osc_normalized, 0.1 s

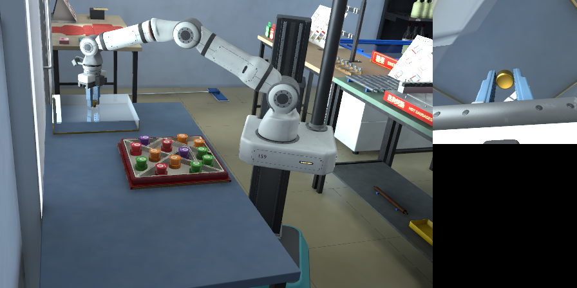R 54 -721 849, 0 1 -100, -95 31 1, 27. Base. Camera 1694 -28 1478, -91 -11 -40, -16 98 9

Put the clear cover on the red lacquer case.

[0.033, 0.043, 0.057, 0.000, 0.000, 0.000, 0.68, 0.000, 0.000, 0.000]
